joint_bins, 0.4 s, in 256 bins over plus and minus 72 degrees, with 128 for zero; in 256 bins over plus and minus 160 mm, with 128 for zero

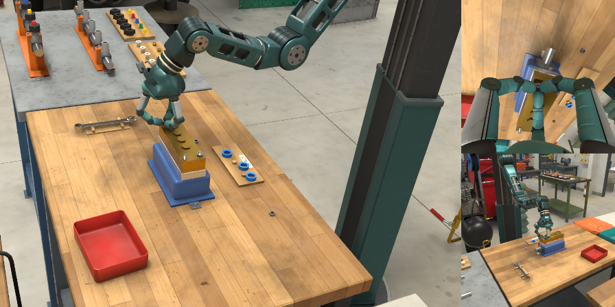R joints -23 30 81 -11 -76 -165, 562 178 120, -4 -3 -100, -99 -11 5, 8, tips 0 -13 135, 11 6 136, -10 6 136. Torso joints 812. Base. Camera 582 1321 807, -14 -82 -55, -99 10 9

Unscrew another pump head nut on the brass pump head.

122 138 110 91 104 202 24 128 127 128 129 128 128 127 129 128 128 128 128 128
